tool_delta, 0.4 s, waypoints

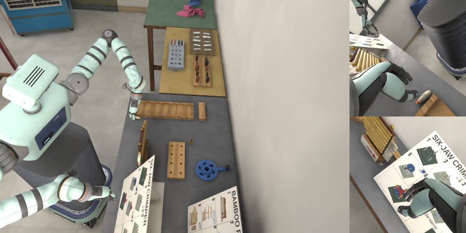R -233 940 323, 0 100 1, 99 0 17, 21, tips 13 23 104, 17 57 106, 3 56 105. L -176 1012 802, 1 99 12, 14 -12 98, 25, tips 13 -20 104, 18 -58 106, 3 -58 105. Base. Camera 1063, 4 78 62, 100 -5 0

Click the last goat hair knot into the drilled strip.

R500500500500500500501t500500500 L498516505494500503501t500500500i500499500m500500500 B500500500
